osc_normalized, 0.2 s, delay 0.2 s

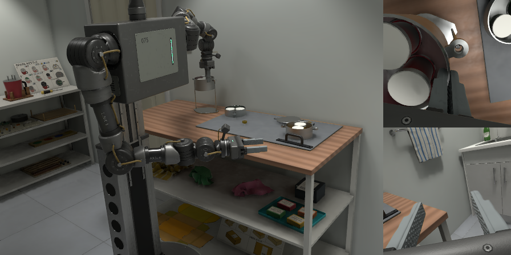R 476 137 932, 80 61 0, 61 -80 0, 64. L -185 775 1006, 0 0 -100, 84 -54 0, 3. Base. Camera 1043 -1014 1438, -58 75 -32, 80 59 -7

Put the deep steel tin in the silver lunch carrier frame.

[0.000, 0.000, 0.000, 0.000, 0.000, 0.000, -0.16, -0.004, 0.000, -0.028, 0.000, 0.000, 0.000, 1.00, 0.000, 0.000, 0.000]
